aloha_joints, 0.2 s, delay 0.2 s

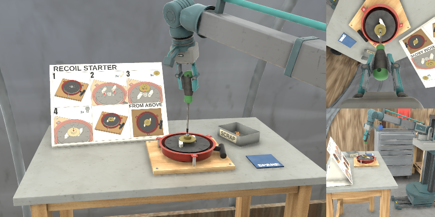R joints -34 103 239 238 -17 -97 69, 857 473 1106, 23 -19 -95, 62 79 -1, 32. Torso joints 624. Camera -147 705 1341, 95 -14 -29, -15 -99 1
[-0.601, 1.796, 0.239, 0.238, -0.296, -1.701, 1.210, 0.33, 0.624]

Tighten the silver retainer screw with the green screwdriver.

[-0.530, 1.808, 0.214, 0.213, -0.013, -1.493, 0.017, 0.00, 0.624]
